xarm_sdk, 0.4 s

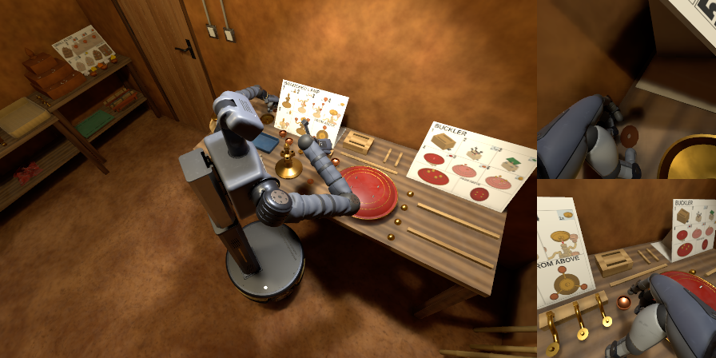R 467 93 182, 10 44 -89, 96 -29 -4, 61, tips 15 -5 124, 15 98 126, 6 44 75, -10 40 66, -21 39 59. L 498 698 2, 0 0 -100, -100 0 0, 29, tips 16 -17 107, 16 -77 107, 6 -44 74, -10 -40 66, -22 -39 59. Base. Camera -56 -650 1165, 17 58 -80, 89 -43 -12
right.set_servo_cartesian([466.7, 92.9, 182.0, -177.4, -26.8, 72.0])
right.set_gripper_position(537)
right.move_thumb(15.1, -4.7, 124.5)
right.move_index(14.9, 98.3, 125.7)
right.move_middle(6.5, 43.6, 74.5)
right.move_ring(-10.0, 39.9, 66.0)
right.move_little(-21.2, 39.4, 59.2)
left.set_servo_cartesian([497.7, 698.4, 2.0, -179.9, 0.2, -90.2])
left.set_gripper_position(258)
left.move_thumb(15.7, -16.5, 106.9)
left.move_index(16.0, -77.4, 107.3)
left.move_middle(6.1, -43.9, 74.1)
left.move_ring(-10.1, -40.2, 66.0)
left.move_little(-21.6, -39.1, 59.4)
base.move(0.0, 0.0, 0.0)

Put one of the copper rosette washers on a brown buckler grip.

right.set_servo_cartesian([466.7, 92.7, 182.0, -177.4, -26.8, 72.0])
right.set_gripper_position(538)
right.move_thumb(14.7, -4.9, 124.7)
right.move_index(14.8, 98.3, 125.9)
right.move_middle(6.5, 43.6, 74.6)
right.move_ring(-9.7, 40.0, 66.5)
right.move_little(-20.6, 39.5, 58.3)
left.set_servo_cartesian([497.1, 699.0, -5.9, -180.0, 0.2, -90.2])
left.set_gripper_position(259)
left.move_thumb(15.8, -16.4, 106.9)
left.move_index(16.0, -77.5, 107.3)
left.move_middle(6.1, -44.0, 74.2)
left.move_ring(-10.0, -40.3, 65.4)
left.move_little(-21.4, -39.1, 59.5)
